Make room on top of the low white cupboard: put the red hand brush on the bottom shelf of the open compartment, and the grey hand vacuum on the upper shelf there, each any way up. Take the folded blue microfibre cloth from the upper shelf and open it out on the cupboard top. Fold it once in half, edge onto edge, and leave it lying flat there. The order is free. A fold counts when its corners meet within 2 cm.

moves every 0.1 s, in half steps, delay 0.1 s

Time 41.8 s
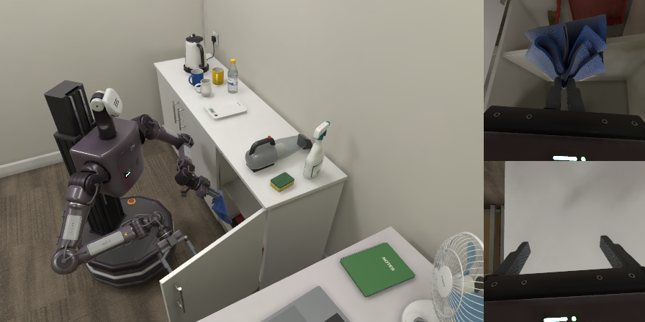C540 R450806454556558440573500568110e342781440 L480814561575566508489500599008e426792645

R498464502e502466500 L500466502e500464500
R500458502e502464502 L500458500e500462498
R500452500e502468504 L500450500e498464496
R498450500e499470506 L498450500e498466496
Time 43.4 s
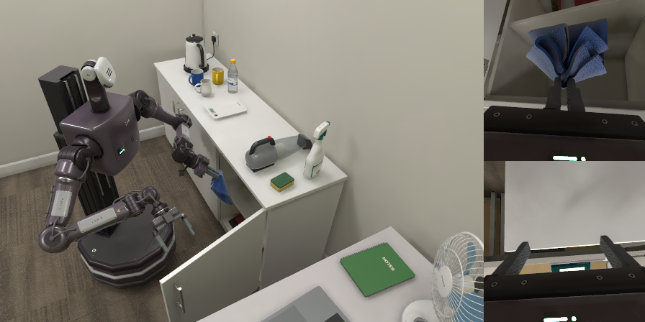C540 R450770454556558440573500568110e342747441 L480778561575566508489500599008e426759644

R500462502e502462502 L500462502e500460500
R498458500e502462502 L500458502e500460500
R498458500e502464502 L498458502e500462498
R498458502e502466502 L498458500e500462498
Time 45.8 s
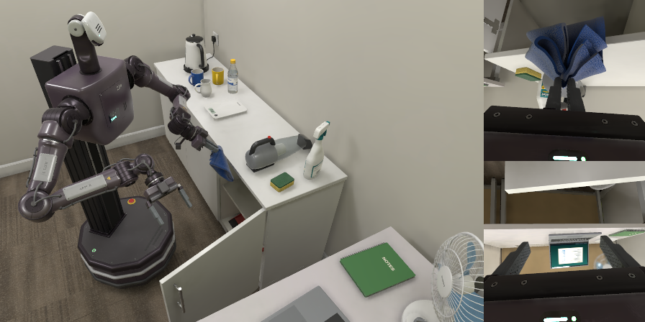C540 R450731454556557440573500568110e342705440 L480739561575566508489500599008e426717645

R498498502 L508478515500496496500
L519456530501492492500
L529436545501490488500
L536424558504486486500
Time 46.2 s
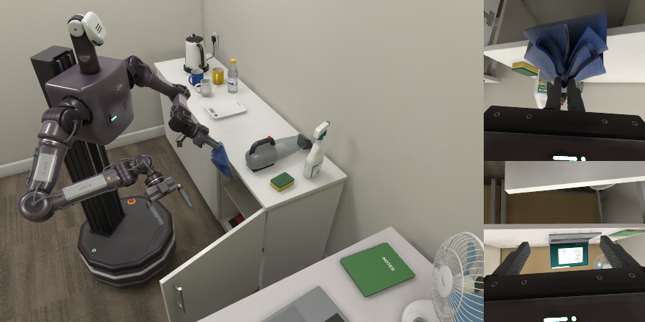C540 R450731454556558440573500568110e342705440 L483733565577563511485500599008e427715648

L541428569503484488500
L544442579501486490500
L544462589501488494500
L544478595500488496500
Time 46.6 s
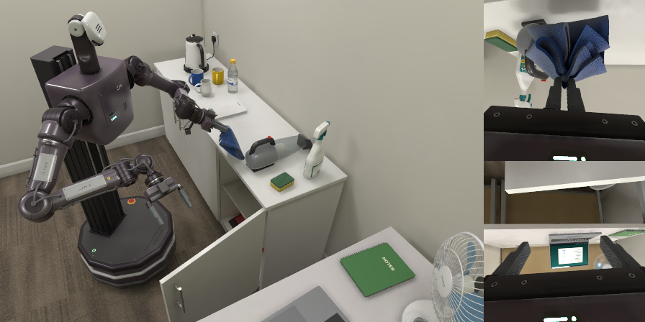C540 R450731454556558440573500568110e342705440 L492719581580556520475500597008e423713655

L544490595500488498500
L544496595500490500500
L542502597500490502500
L542504597500490502500
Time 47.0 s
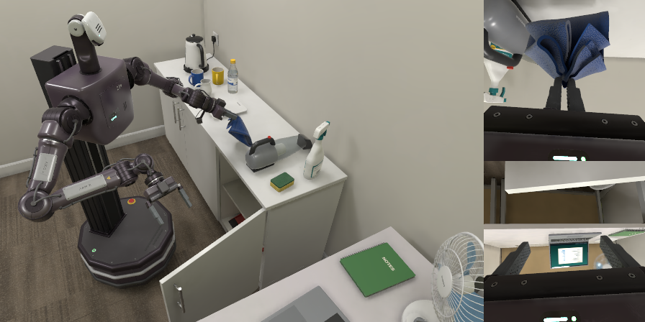C540 R450731454556557440573500568110e342705440 L501717600579556526468500595008e415714660

L542504595500492502500
L542504595498492502500
L540506597498490502500
L540506597500490502500
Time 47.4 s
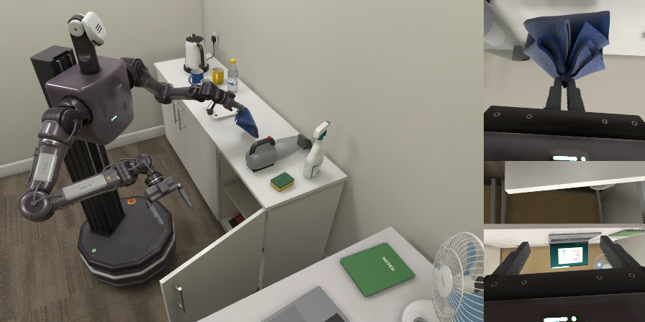C540 R450731454556557440573500568110e342705440 L512719624575559531462501592008e403725654

L542504595500492500500
L540506593500492500500
L535514588500492502500
L525526579498492502500e508498497
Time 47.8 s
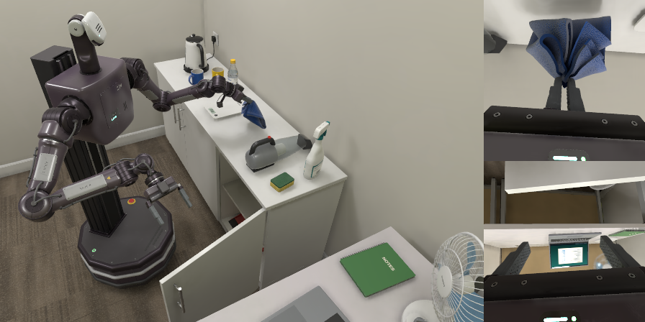C540 R450731455556557440573500568110e342705440 L521721645572560535456500590008e404729647

L501548544498494500500e484496516
L475566509500496500500e459498526
L457570485500498502500e451498525
L451564474498500504500e451498521
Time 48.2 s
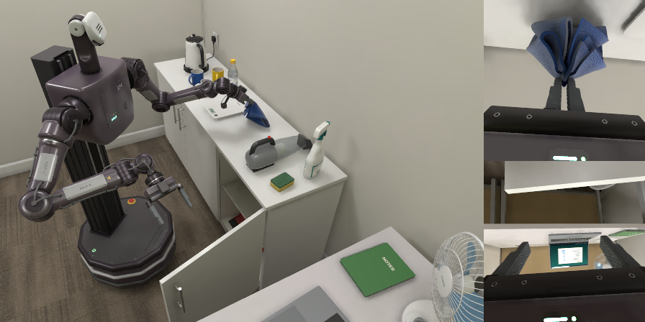C540 R450731455556557440573500568110e342705440 L520733653570561537453500588008e396729651

L447562470497500508500
L443560470495500510500
L443558470495500510500
L443554470495500508500
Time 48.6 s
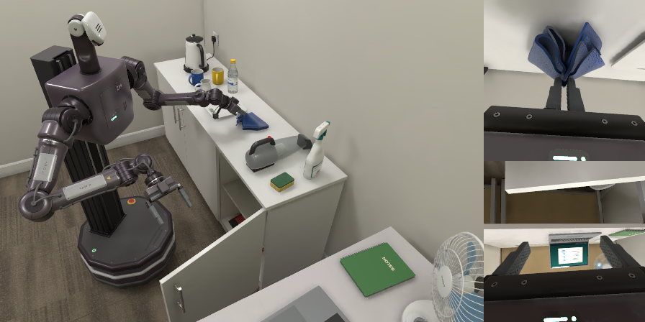C540 R450731454556557440573500568110e342705440 L510746648567565536453500588008e388729653

L449544474497500506500
L456538479498500504500
L468528484
L477520487
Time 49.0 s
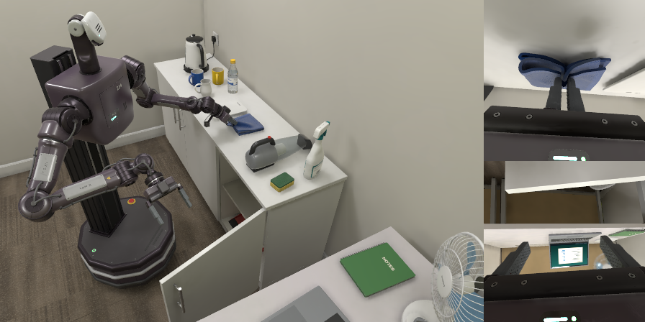C540 R450731454556557440573500568110e342705440 L498757641564569534453500588008e379726658

hold
L496502500
hold
hold
hold
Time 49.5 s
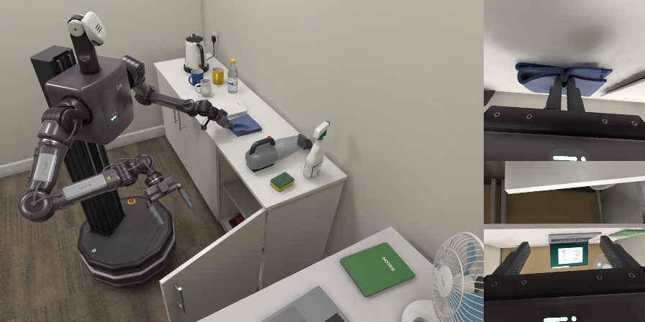C540 R450731454556557440573500568110e342705440 L496759640564569534453500588008e379725659

hold
L498498500500500500509
hold
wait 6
L498496500
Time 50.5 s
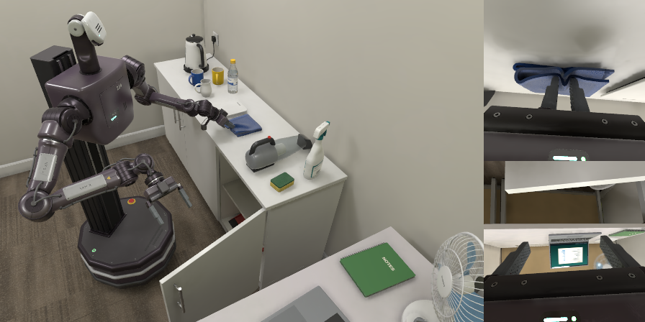C540 R450731454556557440573500568110e342705440 L496759640564569534453500588017e379725659

L498492500500500500492
L498494502500500500492
L500496502500500500492
hold
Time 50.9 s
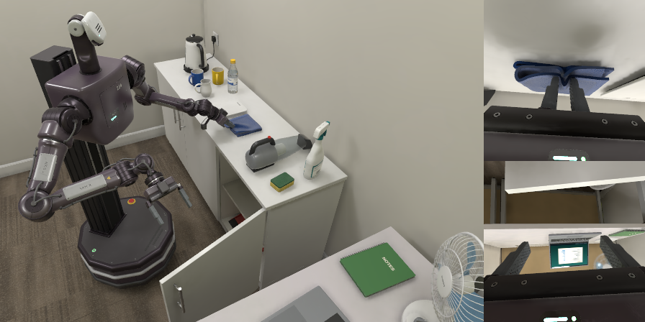C540 R450731454556557440573500568110e342705440 L496758640564569534453500588009e379725659

L498498500500500500495
hold
hold
hold
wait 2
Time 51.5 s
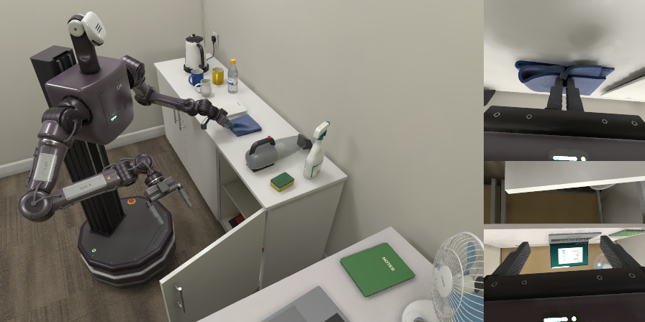C540 R450731454556557440573500568110e342705440 L496758640564569533453500588006e379725659

L500496502
L502480502
L506460505
L506452505
L506456505
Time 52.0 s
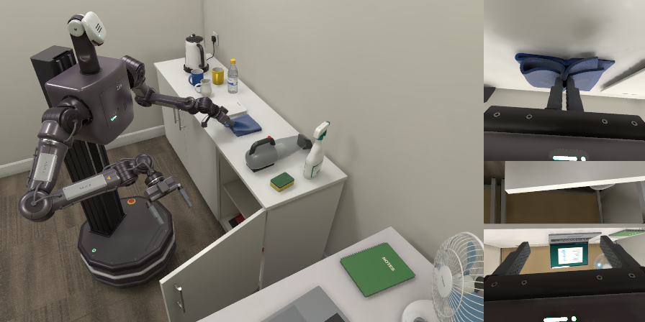C540 R450731455556557440573500568110e342705440 L497753641564569533453500588006e379728655

L504472502
L500488500
hold
hold
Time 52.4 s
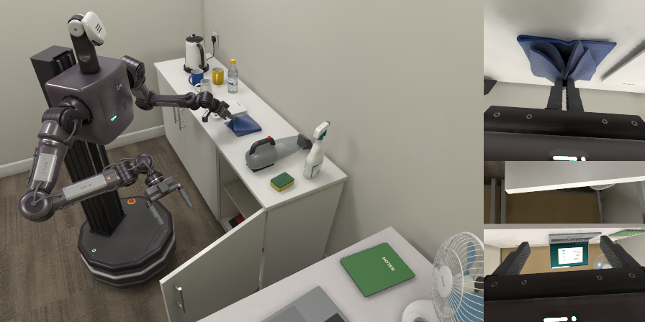C540 R450731454556557440573500568110e342705440 L498748641564569533453500588006e380729654

hold
hold
hold
L498500500
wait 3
L515484510
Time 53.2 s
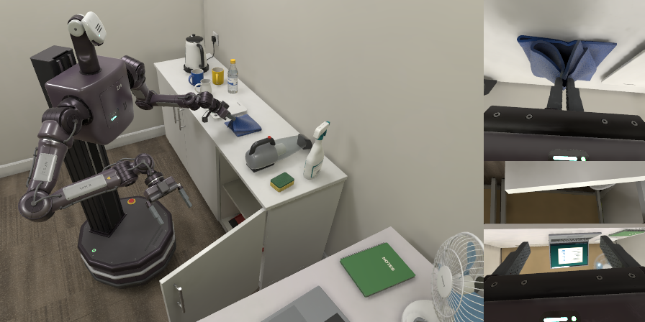C540 R450731454556557440573500568110e342705440 L498748641564569534453500588006e380729654

L534468520
L551454528500500498500
L565444535502500496500
L570438538
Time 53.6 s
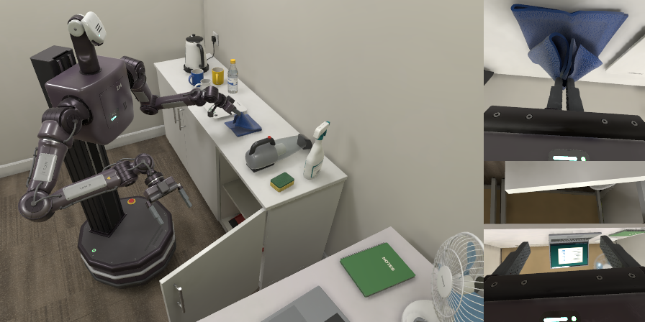C540 R450731454556558440573500568110e342705440 L509739647565568534453500588006e390733646

L568438540
L566436537502500496500
L567434535
L565432535502500496500
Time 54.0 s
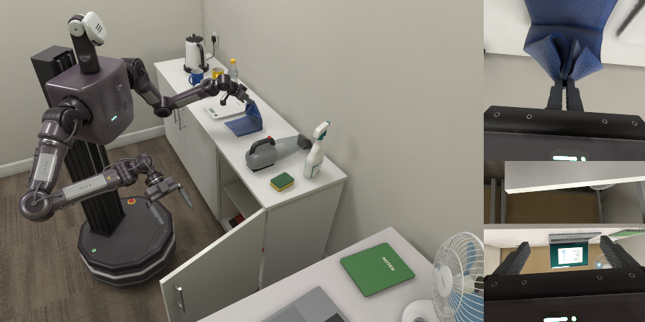C540 R450731455556557440573500568110e342705440 L525725655565567535453500588006e409730641

L561430535503500494500
L557428532503500492500
L555426530503502492500
L553422530503502492500
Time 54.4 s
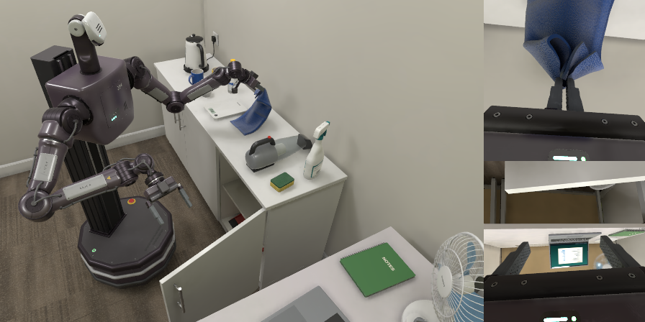C540 R450731455556557440573500568110e342705440 L537712662568564536453500588006e420724641

L549420528503500492500
L544420525505500494500
L538420520503500494500
L527420515
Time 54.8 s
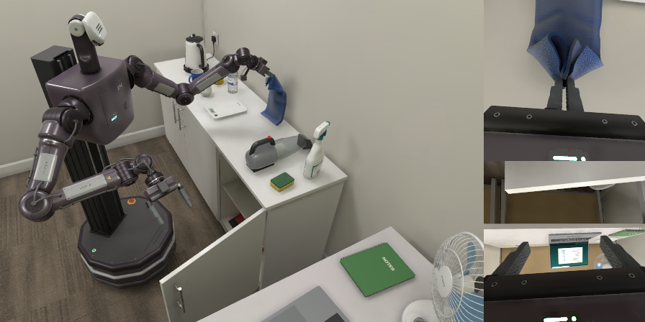C540 R450731455556557440573500568110e342705440 L549693668571560537453500588006e435710642

L515422510
L508434503502500498500
L504450502
L500472502
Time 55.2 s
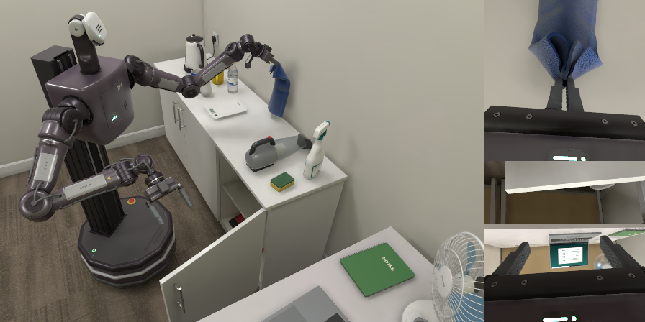C540 R450731455556557440573500568110e342705440 L552679670571559538453500588006e441701642

hold
hold
hold
hold
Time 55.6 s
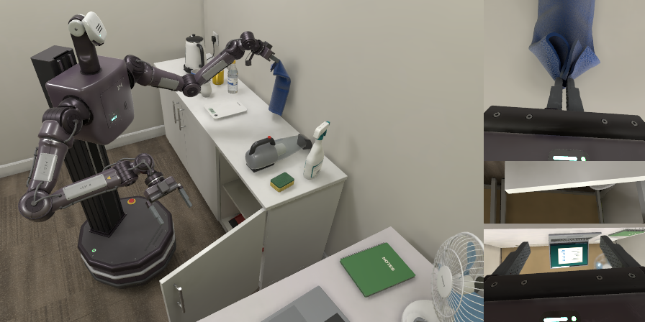C540 R450731455556557440573500568110e342705440 L552678670571559538453500588006e441701642

hold
L496496498
hold
hold
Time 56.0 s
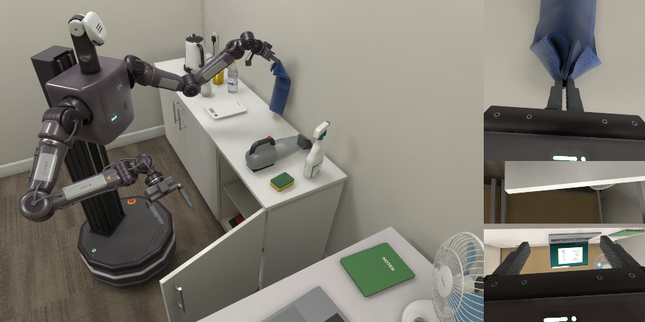C540 R450731455556557440573500568110e342705440 L552678670571559538453500588006e441701642

hold
L487514493
L477534487
L468552484
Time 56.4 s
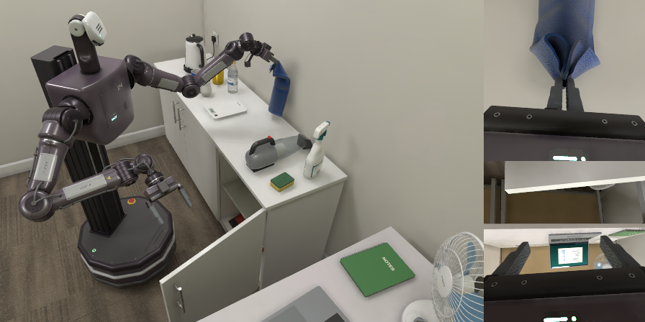C540 R450731455556557440573500568110e342705440 L551681669571559537453500588006e441702642

L462562482
L456570477500500502500
L454570475
L451568474498500504500
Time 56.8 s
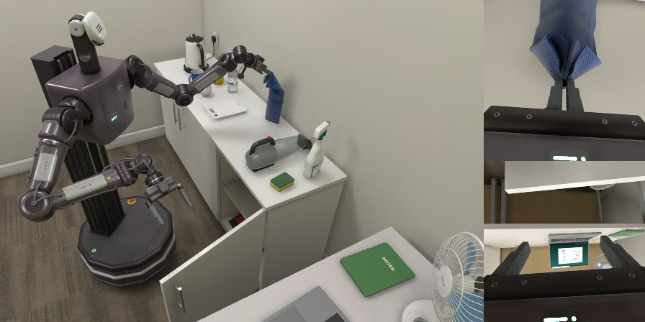C540 R450731455556557440573500568110e342705440 L542695665571559537453500588006e432714642

L447568472498500504500
L445568470497500506500
L443566470497500508500
L441566471497500506500
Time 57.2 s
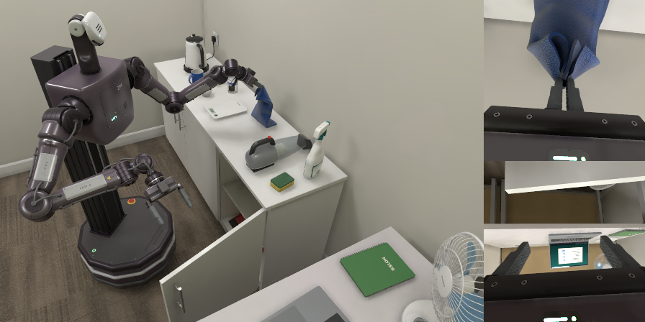C540 R450731455556557440573500568110e342705440 L531711658569563536454500589006e419725641

L441566471497500506500
L443566470497500508500
L443568470495500508500
L443568470495500506500
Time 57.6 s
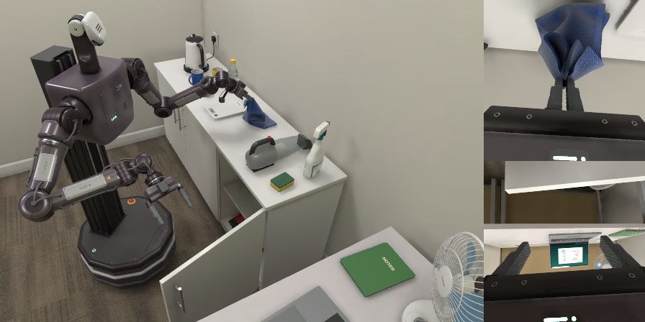C540 R450731455556557440573500568110e342705440 L517728651566567534454500589006e401733641

L443568472497500506500
L443566472497500506500
L443566470497500506500e441494528
L443568470497500508500e444488532
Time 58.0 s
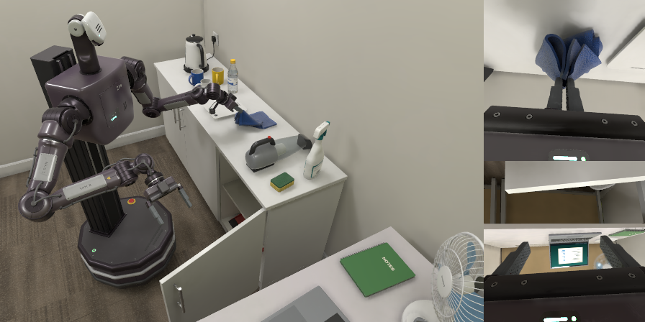C540 R450731454556557440573500568110e342705440 L504743644563571533453500588006e386734646

L443564472497500506500
L445556472498500504500
L449546474498500504500
L454536477
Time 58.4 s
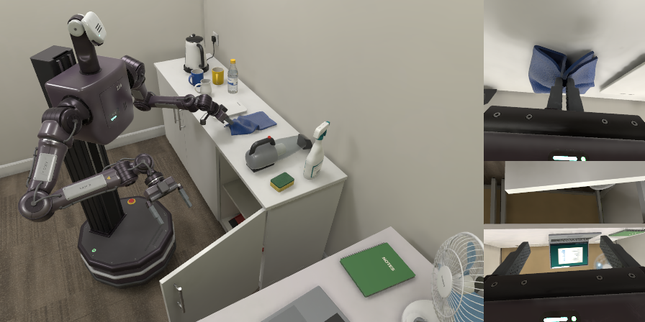C540 R450731454556557440573500568110e342705440 L492756638560573532453500588006e376729654

L458530477
L466522482
L473516489
L485508492
